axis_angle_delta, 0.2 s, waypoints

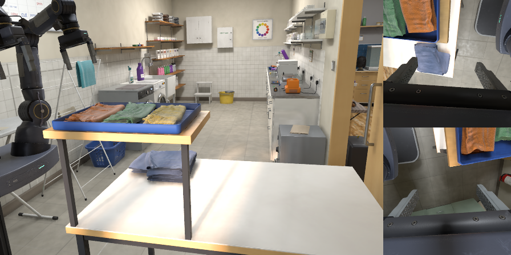R 362 -169 1352, 21 0 -98, 98 -1 21, 110. L 363 161 1352, 21 0 -98, -98 0 -21, 110. Base. Camera 1111 -933 1415, -25 93 -27, 97 26 -3

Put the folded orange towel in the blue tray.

right position: 0.0 0.0 0.0
left position: 0.0 0.0 0.1
base: 0.0 0.0 0.0
